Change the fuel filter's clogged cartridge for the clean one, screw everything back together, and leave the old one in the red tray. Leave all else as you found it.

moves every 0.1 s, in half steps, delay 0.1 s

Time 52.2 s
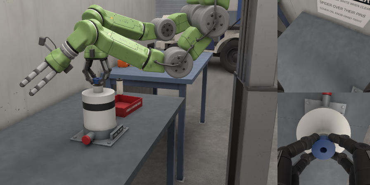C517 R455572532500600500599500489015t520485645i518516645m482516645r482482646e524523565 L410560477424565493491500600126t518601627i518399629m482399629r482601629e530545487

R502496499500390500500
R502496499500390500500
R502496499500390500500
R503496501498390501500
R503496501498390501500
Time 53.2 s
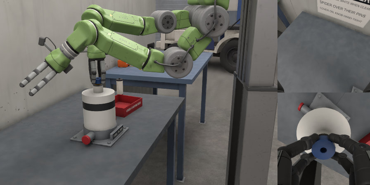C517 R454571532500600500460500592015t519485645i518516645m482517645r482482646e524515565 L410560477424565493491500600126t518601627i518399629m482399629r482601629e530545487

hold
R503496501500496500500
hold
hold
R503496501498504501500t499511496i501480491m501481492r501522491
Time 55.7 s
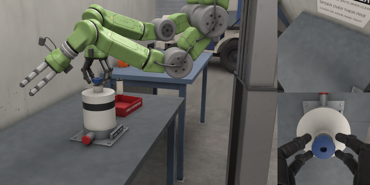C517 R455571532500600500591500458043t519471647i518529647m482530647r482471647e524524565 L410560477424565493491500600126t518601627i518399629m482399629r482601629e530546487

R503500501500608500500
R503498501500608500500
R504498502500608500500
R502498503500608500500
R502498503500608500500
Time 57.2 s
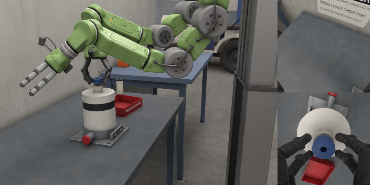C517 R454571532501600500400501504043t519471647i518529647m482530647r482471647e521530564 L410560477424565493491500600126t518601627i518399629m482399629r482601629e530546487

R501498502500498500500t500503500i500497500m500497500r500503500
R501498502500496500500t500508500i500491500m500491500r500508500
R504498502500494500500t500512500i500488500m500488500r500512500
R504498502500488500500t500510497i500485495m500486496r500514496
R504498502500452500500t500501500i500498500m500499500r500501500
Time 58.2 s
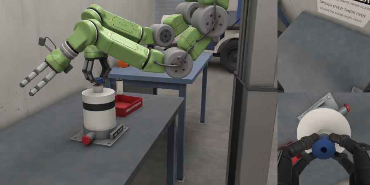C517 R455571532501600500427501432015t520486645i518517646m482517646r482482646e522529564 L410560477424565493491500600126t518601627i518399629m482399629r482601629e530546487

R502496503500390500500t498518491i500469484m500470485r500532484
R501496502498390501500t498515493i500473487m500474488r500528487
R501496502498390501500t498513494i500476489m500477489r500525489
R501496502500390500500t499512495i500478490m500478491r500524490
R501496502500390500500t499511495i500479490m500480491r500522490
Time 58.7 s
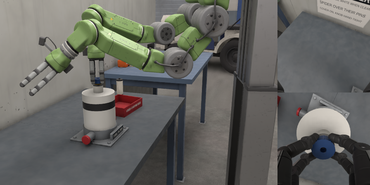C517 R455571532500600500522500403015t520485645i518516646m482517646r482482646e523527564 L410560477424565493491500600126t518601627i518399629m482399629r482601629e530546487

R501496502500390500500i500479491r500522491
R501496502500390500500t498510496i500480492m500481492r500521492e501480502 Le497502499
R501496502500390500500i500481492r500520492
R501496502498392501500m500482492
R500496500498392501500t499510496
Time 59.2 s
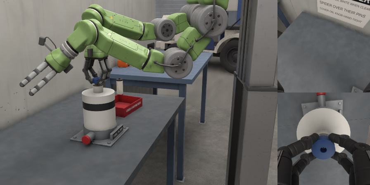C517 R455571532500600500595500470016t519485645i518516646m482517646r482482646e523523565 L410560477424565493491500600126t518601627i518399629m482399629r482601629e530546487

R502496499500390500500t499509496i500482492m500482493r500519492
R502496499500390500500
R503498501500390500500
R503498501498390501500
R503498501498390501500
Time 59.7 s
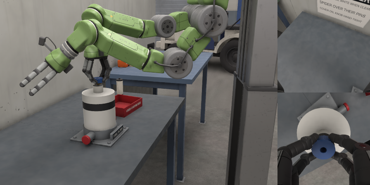C517 R454571532500600500575500567016t519485645i518516646m482517646r482482646e524519565 L410560477424565493491500600126t518601627i518399629m482399629r482601629e530546487

R503498501500390500500t499510496i501481492m501481492r501521492
R503498501500390500500
R503498501500390500500
R503498501500390500500
R503496501498398501500
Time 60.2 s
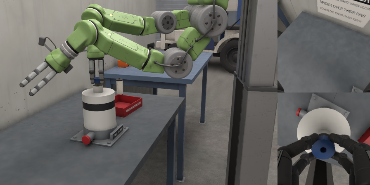C517 R454571532500600500480500598016t519485645i518516646m482517646r482482646e524515565 L410560477424565493491500600126t518601627i518399629m482399629r482601629e530546487

R503490501498434501500
R503486501500472500500
R504490502500492500500
R504496502500498500500
hold
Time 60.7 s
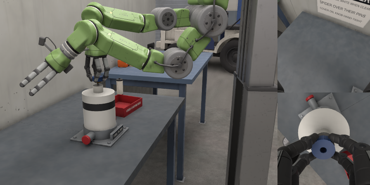C517 R454569532500600500433500575016t519485645i518516646m482517646r482482646e524512565 L410560477424565493491500600126t518601627i518399629m482399629r482601629e530546487

hold
R519486519500508500500t499509496i501481492m501482492r501520491 Lt500494505i500506504m500506504r500494504
R536478539500518500500e532500525 Lt500490509e497502499
R556488559500528500500 Lt500495504i500506503m500506503r500494503
R564496571500532500500t498511496i501481492m501482493r501521491 L510494508t500495504i500505503m500505503r500495503
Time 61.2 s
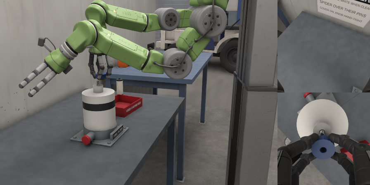C517 R459567537500600500440500580016t520484645i518516646m482516645r482482646e528513568 L410560476424565494491500600126t518594634i518404633m482404633r482596633e530546487

R568502578500534500500t498512495i501479491m501481492r501523490 L524496523500504500500i500505503m500505503r500495503
R568506578501536497500i501479491m501480492r501523490 L540502541501510497500t500493505i500508505m500508505r500492505
R567508576501536497500i501479491m501481492r501523490e564528537 L556504559501516497500t500499501i500501501m500501501r500499501
R566510574502536499500i501479491m501481492r501523490 L569506572499518498500i500499500m500499500r500501500
R568520573502536499500 L574506576499520498500i500498499m500498499r500502499
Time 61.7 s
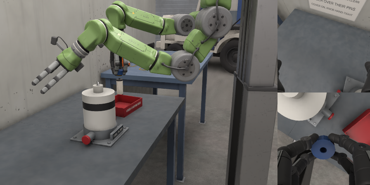C517 R476568558499600499469501595016t519484645i518516646m482517645r482482646e547519580 L420561487425566500500500600126t518589637i518410637m482410637r482590637e537549489

R566536570502534499500t499511495i501480491m501481492r501522490 L576504579501520497500t500501499
R553564557501528497500e552552519 L578506578502522499500e570492505
R537586540501520497500 L578506578500522500500e571490500
R519598523502512499500t499512496i501479491m501480492r501523490 L575508578500522500500e568496495
R508604509t499513495i501478490m501480491r501524489 L575510578503520501500
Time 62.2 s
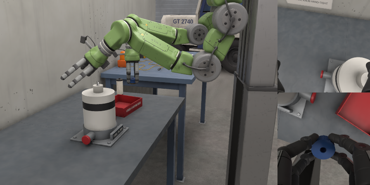C517 R490584572500600499493501600016t519484645i518516646m482517645r482482646e564531586 L441562509426566514519501598126t518590636i518409636m482409636r482591636e555550491

R503604501i501478490m501479491r501524489 L574512579503520501500
R503604498t499512495i501479491m501481492r501523490 L570522576501520502500
R502604499t499511495i501480491m501482492r501522490 L552550564501518502500
R502602499t498510496i501481492m501482493r501521491 L531576549501514502500
R502588499i501481492m501483493r501521491 L508590531501508502500
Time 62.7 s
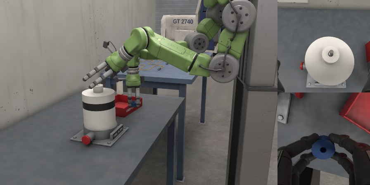C517 R490614573501600500494500600016t519485645i518516646m482517645r482482646e565541587 L457571529429565526535500594126t518590636i518409636m482409636r482591636e571550487

R502572499i501481492m501483493r501521491 L491590515
R500550500t499510496i501481492m501483493r501521491 L487572506
R500530500i501482492m501483493r501521491 L492548503
R503512501i501482492m501483493r501521491 L498524501
Ri501482492m501483493r501520491
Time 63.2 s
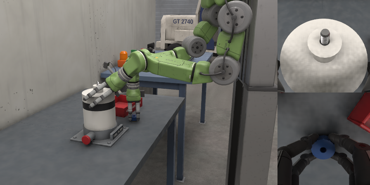C517 R490629573501600500494500600016t519484645i518516646m482517645r482482646e563545586 L455590532429565528537500593126t518590636i518409636m482409636r482591636e571552486

Ri501482492m501484494r501520491
Ri501482492m501484494r501521491
Ri501482492m501483494r501521491
Ri501482492m501483493r501521491
R499498498i501482492m501483493r501520491
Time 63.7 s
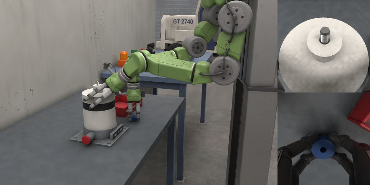C517 R490629573500600500494500600016t519484645i518516646m482517646r482482646e563545586 L455590532429565528537500593126t518590636i518409636m482409636r482591636e571552486

R498498497i501482492m501483493r501520491 L501498497
Ri501482492m501484493r501520491
Ri501482492m501484493r501520491
R503500501i501482492m501484493r501520491
Ri501481492m501483494r501521491
Rt499505498i501490496m501491497r501511496 Lt500494504i500508505m500508505r500492505
Rt500499500i500499500m500499500r500500501 Lt500489508i500513509m500513509r500487509
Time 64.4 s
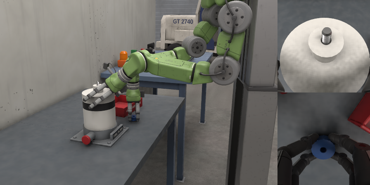C517 R490629573500600500494500600016t519484645i518516646m482517645r482482646e563545586 L455590532429565528537500593126t518590636i518409636m482409636r482591636e571552486

R502500499500498500500i500501500m500501500r500499500 L503500501502498499500t500489508i500513509m500513509r500487509
Rt500499500i500501500m500501500r500499500 Lt500489506i500513506m500513506r500487506
Rt500498500i500502500m500502500r500498500 Lt500490504i500514503m500514503r500486503
R503500501t500498500i500502500m500502500r500498500 L502498499t500504498i500502501m500506502r500498501
R503500501500498500500t499490500i500510500m500510500r500491500 Lt500503498i500499500m500503500r500496501
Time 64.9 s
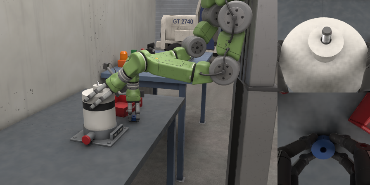C517 R490629572500600500493500600021t520482646i518518646m482519646r482479646e562545586 L455590532429565528537499593126t518577645i518424645m482428646r482574646e571552486

Rt499482500i500515500m500516500r500485500 L502498499503498501500t500486504i500522507m500526505r500471506
Rt499481500i500518500m500519500r500482500 Lt500467508i500551507m500553502r500444503
R502498499500498500500i500513500m500512500r500489500 Lt500455506i500569500m500572494r500426495
Rt500495500r500494500 Li500565500m500572493
Rt500499501 Li500561500r500426494
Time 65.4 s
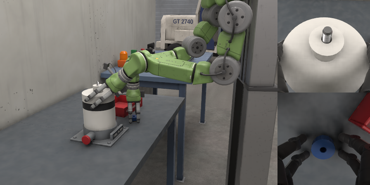C517 R490629573500600500492500600060t518461646i518537646m482538646r482462647e562545586 L455590532429564528536499593126t518575645i518431646m482431647r482572646e571552486

Rm500501501
hold
Lt500458506i500560500m500569494r500429495
R501484502 L500490500t500459506i500558501m500567495r500430496
R501458502 L500476500t500460506i500557502r500431497
R500430500501502502500 L500456500t500461506i500556502m500566496r500432497
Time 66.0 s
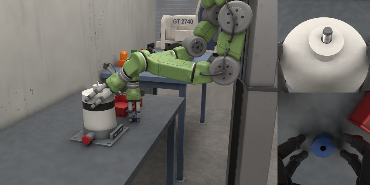C517 R490626573501600500492500600064t518460647i518539646m482540647r482460647e563545586 L455590532429565528536499593126t518575645i518431646m482431647r482572646e571552486

R500410500501504502500 L501438502
R496406505500510504500 L501430502
R488414510501522509500 L501424502
R481430515502528511500 L500416500i500555502r500433497
R477448517501532513500 L500402500
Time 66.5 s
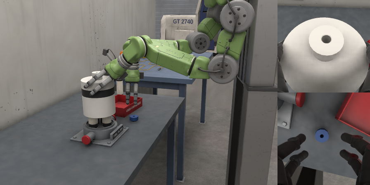C517 R487604574495600501504500600064t518460647i518539646m482540647r482460647e567540587 L455574532429565528536498593126t518575644i518431646m482431647r482572646e570551486

R476462518501532513500 L501390502
R477470517500532514500 L503384501
R479474516498532515500 L496386493500498500500e447490522
R479478516498532515500e506498501 L484392479500494500500e433490526
R477480517498532515500 L467412459500490500500e431486522
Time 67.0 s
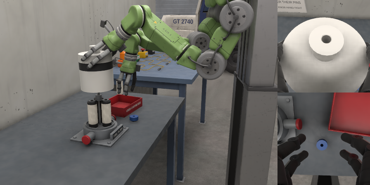C517 R480594579482598503533503594064t518460647i518539646m482540647r482460647e567540587 L454546530429565527535498594126t518575644i518431646m482431647r482572646e561548490

R477480517498530515500 L449446435499486498500t500462506i500554502e438484514
R478482514496530517500 L440476420499482498500e447488505
R478482514495532518500 L436492415499480498500e452492500
R479480516495530518500 L439508418498480501500e463494495
R479480516494530516500 L442526423498480501500e475498490
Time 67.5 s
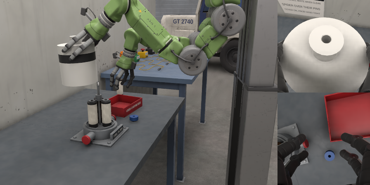C517 R473590583469595507559514580064t518460647i518539646m482540647r482460647e568541588 L438538511427567516520498598126t518575644i518431646m482431647r482572646e545545493

R479480516494530516500e497502499 L449546431498480501500e483508492
R480482517492530517500 L454562439498484504500
R479482518490528518500 L461576446498486504500
R479480518490528518500 L467584452499488503500
R479480516490528518500 L468586457499488503500i500553503
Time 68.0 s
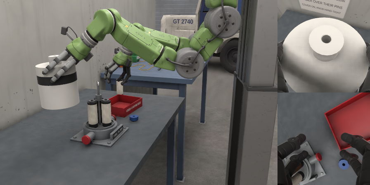C517 R466584588457590510575530559064t518460647i518539646m482540647r482460647e569542588 L424556493426567505505499600126t518575644i518431646m482431647r482572646e541547490

R479480516490528518500 L468586457499488503500
R479482518487528517500 L469586455498488504500
R479482518486528519500 L470586457498490504500
R479480516487526520500 L474588462499490503500
R480482517486526519500 L478590469499492503500
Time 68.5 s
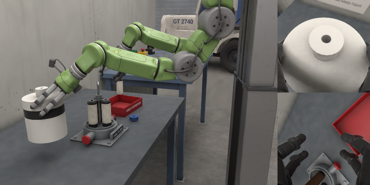C517 R458579592445583513581549533064t518460647i518539646m482540647r482460647e569543588 L415581480425566497495500600126t518575645i518430646m482431647r482572646e539549489

R479482518486526519500 L487586480499494503500m500567495r500432497
R480482517486526519500 L495572492
R480480517484524520500 L502552499
R480480517482524521500 L504528502
R480482517481524519500 L504510502
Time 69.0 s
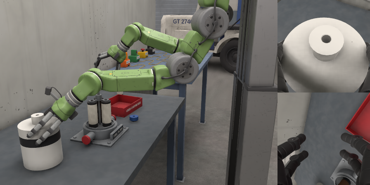C517 R451574597435574515576565505064t518460647i518539646m482540647r482460647e568545588 L411602476424565494492500600126t518575645i518430646m482431647r482572646e535550488

R479482518481522519500 L504500502
R477482517481522519500 L504500502
R479482516483520518500
R484486512488514515500
R494492506494508509500
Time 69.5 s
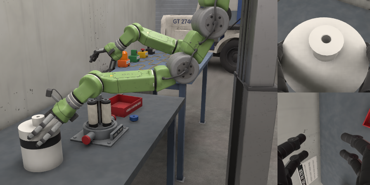C517 R445569601426565518562576479064t518460647i518539646m482540647r482460647e566546588 L411602476424564494492499600126t518575645i518430646m482431647r482572646e535550488

hold
hold
R503500501
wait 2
R504500502
hold
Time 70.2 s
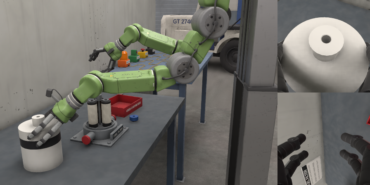C517 R444569601425564518560577476064t518460647i518539646m482540647r482460647e567547588 L411603476424564494492499600126t518575645i518430646m482431647r482571646e535550488

Lt501463506i499552503m499567496r499431497
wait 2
L503496501500500500500
hold
Lm499568495
hold
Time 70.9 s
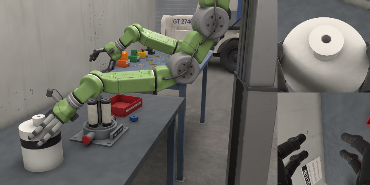C517 R445569602425564518560577476064t518460647i518539646m482540647r482460647e567547588 L412603476424564494492499600126t519575645i518430646m482431647r482571646e536550488

L500498500t500478506i500532506m500542504r500458505
L498500501t500496501i500505502m500507502r500493502
Lt500501500i500500501m500499500r500501500
L501500502499498498500t500501500i500500501m500499500r500501500
L501500502t500501501i500501502m500499501r500501501
Lt500501501i500501502m500498501r500501501
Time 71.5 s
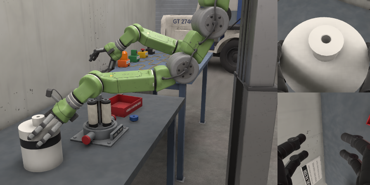C517 R445569602425564518560577476064t518460647i518539646m482540647r482460647e567547588 L411603476424565493491499600126t519578644i518424645m482428646r482575645e535550488

Lt500504498i500497499m500494497r500506497
L503500501503498501500t500508495i500492495m500489494r500512493
Lt500513490i500485489m500484490r500516489
L502500499500500500500t500514488i500481486m500482488r500517488
Lt500514488i500482487m500481487r500517488
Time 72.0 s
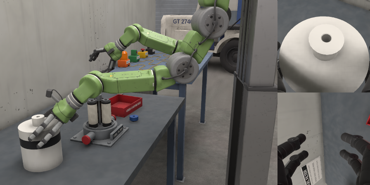C517 R445569602425564518560577476064t518460647i518539646m482540647r482460647e567547588 L411603476424565494490498599126t519590636i518412638m482414640r482589638e535550488

Li500489493r500511493
Lt500504497r500506496
Li500497498
L501498502
L503496501
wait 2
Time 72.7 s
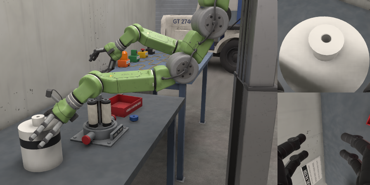C517 R445569602425564518560577476064t518460647i518539646m482540647r482460647e567547588 L411603476424565494490498600126t519601627i518398629m482400630r482603628e535550488

hold
L506472501t500495503i500505503m500505503r500495503
L511444502t500490508i500511507m500511507r500488507
L515420502t500489509i500513508m500513508r500487508
L520406502497502499500t500488510i500512508m500512508r500487509
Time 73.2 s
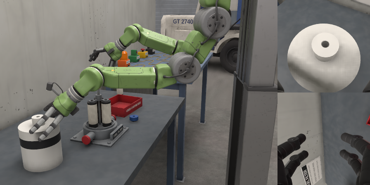C517 R444569602425564518560577476064t518460647i518539646m482540647r482460647e567547588 L413595477424565494490498600126t519594633i518405634m482407635r482594634e537550488

L525398510497504499500t500488508i500510507m500511507r500488508
L532402520499506498500t500488508i500512508m500512508r500488508
L544420539499510498500t500489506i500513507m500512506r500488506
L555442560499516498500t500492504i500513505m500512504r500488504
L563462574501520497500t500493502i500512503m500511502r500489503
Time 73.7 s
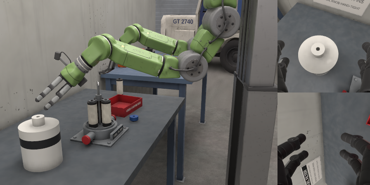C517 R445569602425564518560577476064t518460647i518539646m482540647r482460647e567547588 L422571483424565497497500600126t519576645i518424645m482425645r482576645e543549489

L565476580501520497500t500495501i500510501m500511501r500490501
L566484581501520497500t500495500i500512500m500512500r500488500
L566484581502522499500t500494500i500511500m500511500r500488500
L566484581500522500500t500491500i500511500m500511500r500488500
L566486581500522500500t500490500i500512500m500511500r500488500
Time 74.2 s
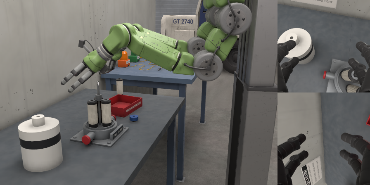C517 R445569602425564518560577476064t518460647i518539646m482540647r482460647e567547588 L439565505426566511515500599108t519566647i518442647m482443647r482557647e557549491

L567484583503522501500t500491500i500512500m500511500r500488500
L566488581503522501500t500491500i500512500m500511500r500488500
L557510578501522502500t500491500i500512500m500511500r500488500
L543538572502518503500t500491500i500511500m500511500r500490500
L518564550501512502500t500490500i500505500m500505500r500495500
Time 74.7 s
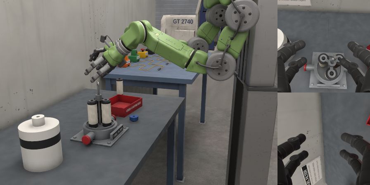C517 R445569602425564518560577476064t518460647i518539646m482540647r482460647e567547588 L455564527428565525534501594074t519550647i518460647m482460647r482539647e568548488

L494578525t500490500i500504500m500504500r500496500
L488568510t500490500r500498500
L489552505t500497499i500508499m500508499r500493499
L494536502t500485497i500525494m500524494r500476494
L498524501t500499500i500501500m500501500r500499500
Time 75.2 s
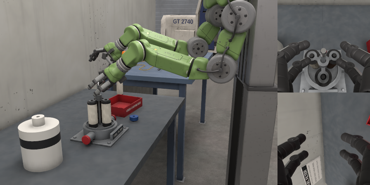C517 R444569602425564518560577476064t518460647i518539646m482540647r482460647e567547588 L454581533429565528537500593052t519537646i518469646m482469646r482531646e569550487

L500512500t500500501i500492501m500492501r500508501
hold
Lr500506501
hold
Lt500503500i500495500m500510500r500491500
Lm500512501r500488501
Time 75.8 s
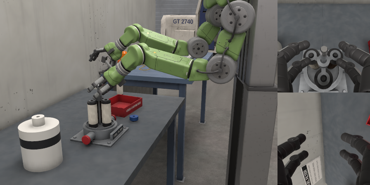C517 R445569602425564518560577476064t518460647i518539646m482540647r482460647e567547588 L453584533429565528537500593052t519534647i518467646m482466646r482534647e569551487

Lm500512501r500488501
Lm500513500r500487500
Lr500489499
Lm500508499r500492499
Lm500513497r500487497
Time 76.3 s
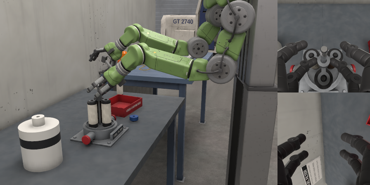C517 R445569602425564518560577476064t518460647i518539646m482540647r482460647e567547588 L453584533429565528537500593059t519537647i518462646m482481648r482519648e569551487

Lm500514497
hold
L503500501
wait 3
Rt500495500i500506500m500506500r500494500 L502492499
Rt500492500i500509500m500508500r500492500 L502482499
L500470500
